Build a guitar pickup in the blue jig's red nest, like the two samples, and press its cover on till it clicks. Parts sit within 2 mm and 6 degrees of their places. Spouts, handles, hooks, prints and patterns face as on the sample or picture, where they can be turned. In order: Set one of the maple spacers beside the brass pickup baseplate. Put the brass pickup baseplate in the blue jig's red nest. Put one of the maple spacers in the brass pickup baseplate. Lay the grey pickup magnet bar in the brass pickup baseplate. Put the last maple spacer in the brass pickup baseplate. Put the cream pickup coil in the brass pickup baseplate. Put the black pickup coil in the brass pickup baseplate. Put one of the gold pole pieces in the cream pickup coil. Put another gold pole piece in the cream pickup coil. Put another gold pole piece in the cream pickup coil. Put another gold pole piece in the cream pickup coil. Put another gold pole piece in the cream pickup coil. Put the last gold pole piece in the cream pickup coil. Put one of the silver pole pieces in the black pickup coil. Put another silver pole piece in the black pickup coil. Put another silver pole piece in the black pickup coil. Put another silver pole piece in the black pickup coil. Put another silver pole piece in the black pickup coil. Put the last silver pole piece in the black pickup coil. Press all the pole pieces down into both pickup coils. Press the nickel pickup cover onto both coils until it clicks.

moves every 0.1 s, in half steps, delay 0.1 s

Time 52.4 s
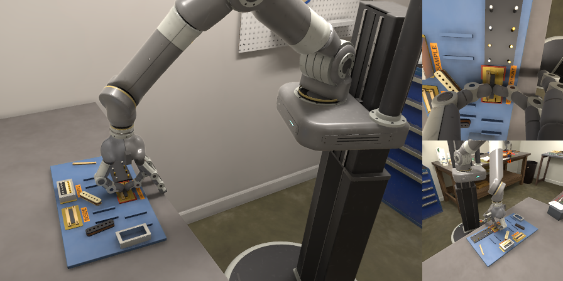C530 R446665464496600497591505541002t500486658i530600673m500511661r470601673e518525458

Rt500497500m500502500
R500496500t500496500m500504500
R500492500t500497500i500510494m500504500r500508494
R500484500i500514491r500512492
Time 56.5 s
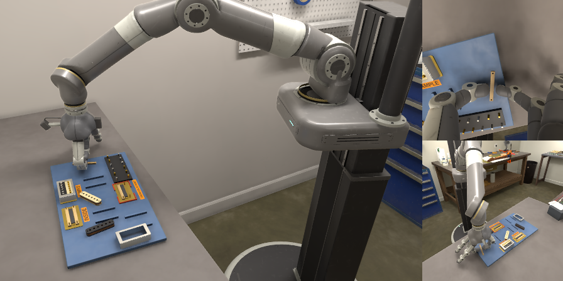C530 R409666497500600500486500599007t500484658i530623658m500514660r470624657e493546490

Rt500504500m500495500
Rt500503500m500495500
Rt500499499i500501499m500499499
Rt500501498i500499501m500496497r500495504
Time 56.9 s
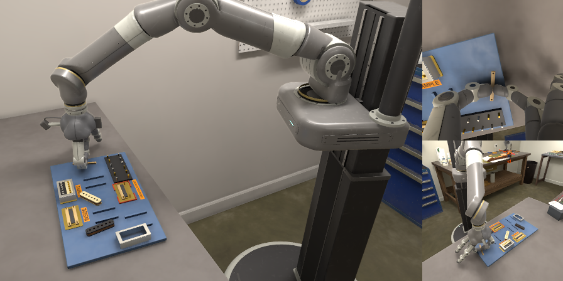C530 R409666497500600500486500599000t500487658i530623659m500510661r470624657e493546490

Ri500496504r500493506
R500496500t500503498i500494505r500492506
R500490500t500503499i500494505r500492506
R500482500i500495504r500492506
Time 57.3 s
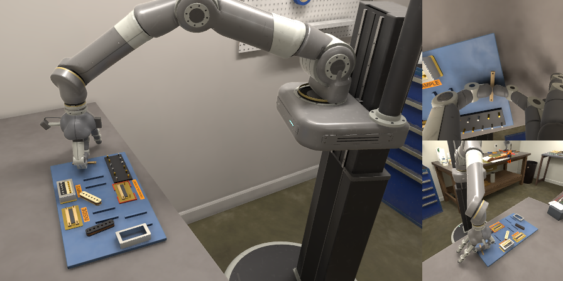C530 R409665497500600500486500599001t500486658i530617663m500510660r470616664e493545490

R500474500r500493505
R503468497500504500500r500493505
R512470491500510500500
R526474480500522500500
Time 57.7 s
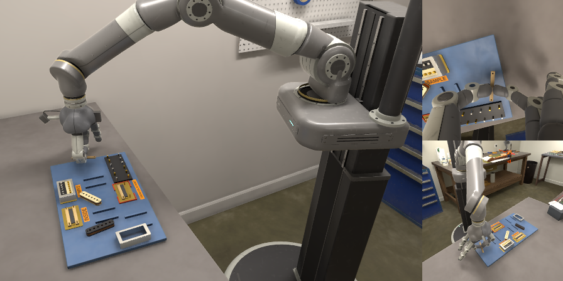C530 R410659496500600500490500599000t500486658i530614666m500510660r470608670e495540489

R539480466500538500500
R553484455498552500500
R565490446498560499500
R571494442498564499500
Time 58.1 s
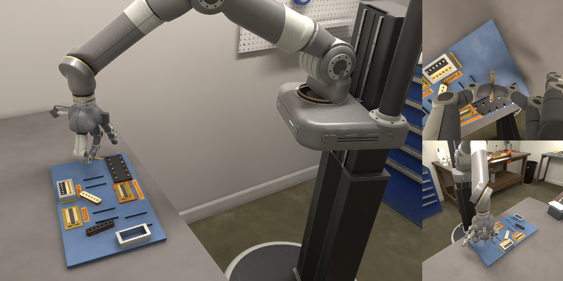C530 R421656487499600498527502596000t500486658i530614666m500510660r470606671e503530480

R570498440498566500500e546460450
R570502440498566500500
R571504442500566500500
R565506446500562500500
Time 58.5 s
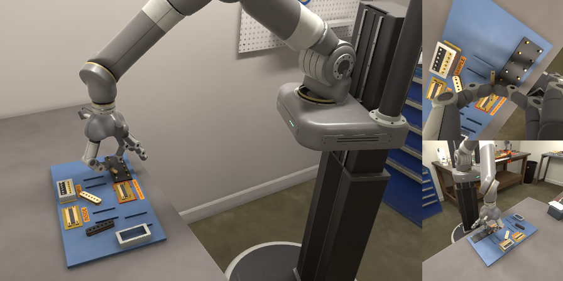C530 R437656474497600498571503571000t500486658i530614666m500510660r470606671e513523468

R558508449499554502500
R547514462500542500500
R529518477500528500500
R515520486500514500500
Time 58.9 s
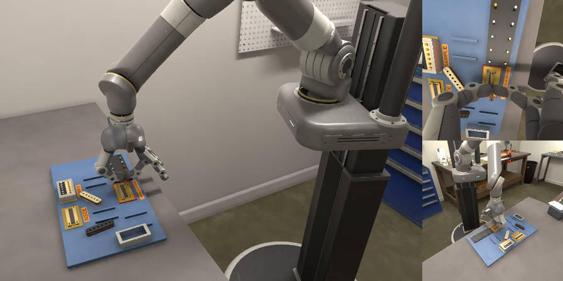C530 R447659465495600498590505543000t500486658i530614666m500510660r470606671e521521459

R505518495
R502514500
R500508500
R500502500500500500500
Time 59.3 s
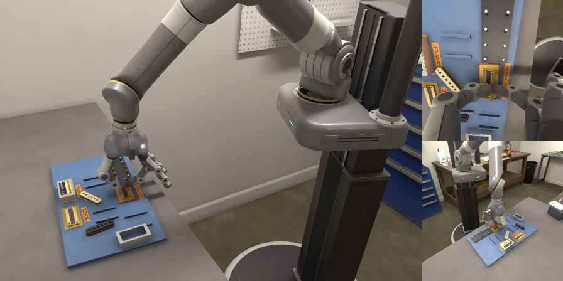C530 R448662464496600498591505542000t500486658i530614666m500510660r470606671e520522458

hold
hold
R500502500
R500506500502502500500
R500506502
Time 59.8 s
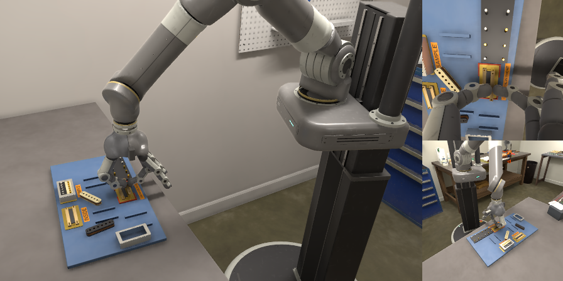C530 R448662465496600499591504541000t500486658i530614666m500510660r470606671e520523457

R500506500
R500508500
R500510500
R500508500
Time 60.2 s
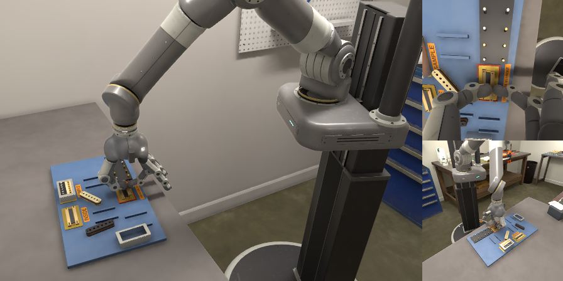C530 R448664465496600499591504541000t500486658i530614666m500510660r470606671e519524457

R500506500
hold
hold
hold
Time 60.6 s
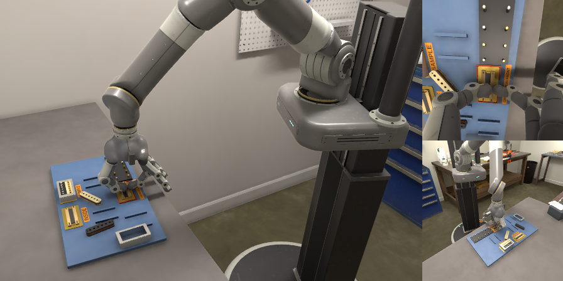C530 R448665465496600499591504541000t500487658i530614666m500510660r470606671e519525457

Rt500502499m500498499
R500498500t500501500m500499500
Rt500498500m500502500
R500496500t500497500m500503500
R500490502t500494500i500501499m500506500r500502499
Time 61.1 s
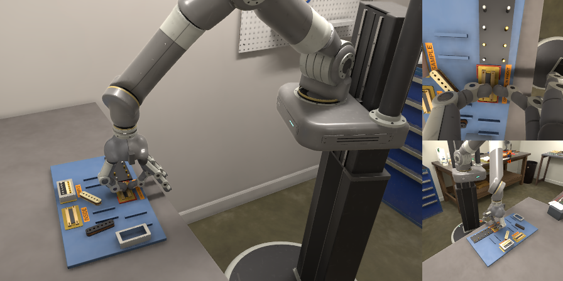C530 R448665465496600499591504541003t500485658i530614666m500512660r470606671e519524457

R500484502t500492500i500506495m500509500r500510493
R500478500i500508493r500513490
R500474498500498500500i500508494r500512490
R498474499500492500500i500505496r500509493
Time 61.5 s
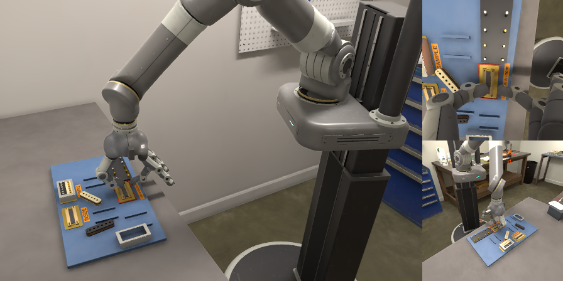C530 R448660464496600499591504542018t500478658i530622660m500520660r470618662e521522458

R496480499500482500500i500503498r500506495
R491484498500466500500t500499500i500501499
R489488496500450498500
R486492495501436498500r500501499
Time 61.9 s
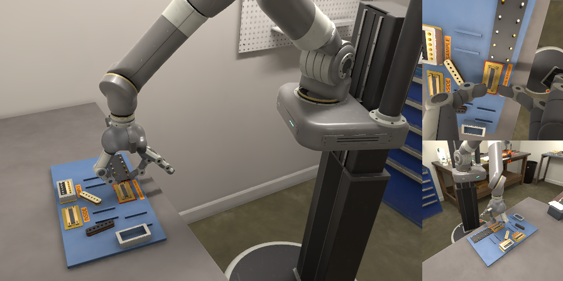C530 R446656464496600498578504563020t500477658i530623659m500520660r470624657e521519461

R486496493501428498500i500502498
R484498492501426498500
R484500493502428500500
R484500493502428500500
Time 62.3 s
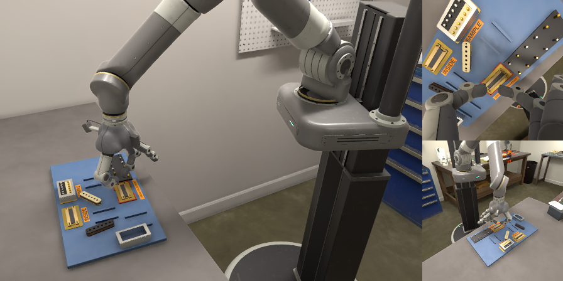C530 R443656462499600499532502595020t500477658i530623659m500520660r470624657e517520467

R484498492502426500500i500503497
R484500492502426500500
R484500493502426500500
R484500493502426500500
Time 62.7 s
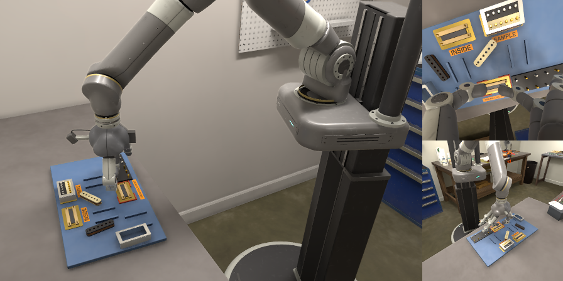C530 R439656461500600500475500597020t500477658i530622659m500520660r470624657e513521471

R484498492500426500500
R484500493500426502500
R484500493502426501500
R486500493502426501500
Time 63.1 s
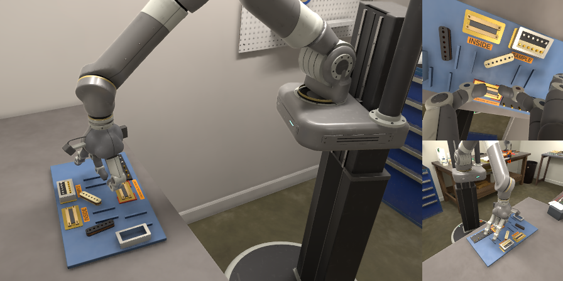C530 R436656459499600501426498567020t500477658i530622659m500520660r470624657e510522476

R486500493500426502500
R484500493500426502500
R484500493500428502500
R484500493500428502500
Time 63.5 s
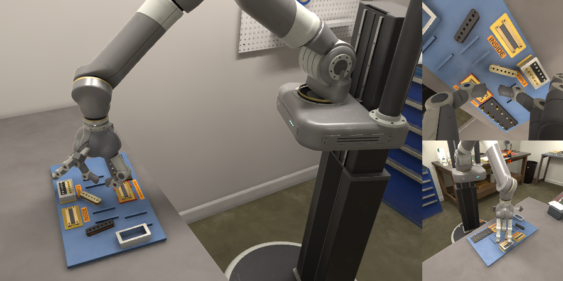C530 R432656457497600501401497516020t500477658i530622659m500520660r470624657e507524481

R484500493500426502500
R484498493499426502500
R484500493499426502500
R484502493499426502500
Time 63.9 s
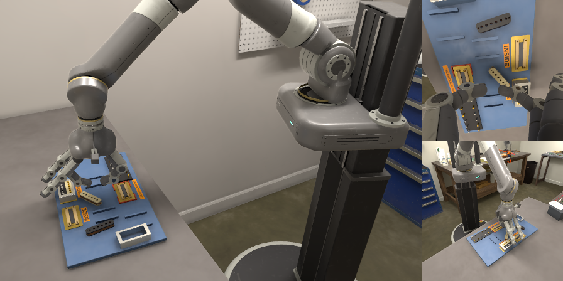C530 R429656456496600498409495460020t500477658i530622659m500520660r470624657e504526487

R484504493499428502500e482516535
R486508495499434502500
R489512496498444500500
R491516496498460500500
